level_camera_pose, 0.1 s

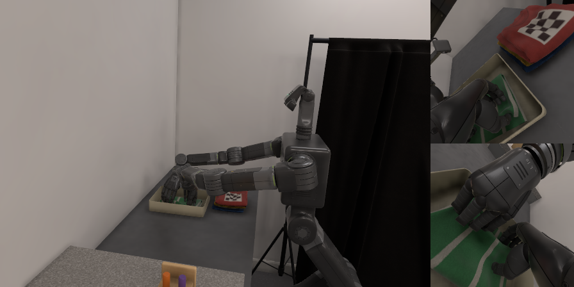R -196 728 1492, -19 98 1, -15 -2 -99, 48, tips 15 15 124, 21 78 125, 4 78 125, -12 77 121, -27 80 110. L -84 723 1440, -3 99 -13, -22 -13 -97, 28, tips 15 -25 124, 21 -69 125, 4 -68 125, -13 -68 122, -28 -69 109. Base. Camera 760, 1 26 97, 100 -6 0
R451682623481598501485498401048t500500500i500500500m500500500r500500500l500500500 L479681610497599487478487403028t500500500i500500500m500500500r500500500l500500500 B500500500

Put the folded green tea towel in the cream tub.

R451682623481598501485498401047t500501500i500501500r500501500 L479681610497599487478487403027i500502500l500499500
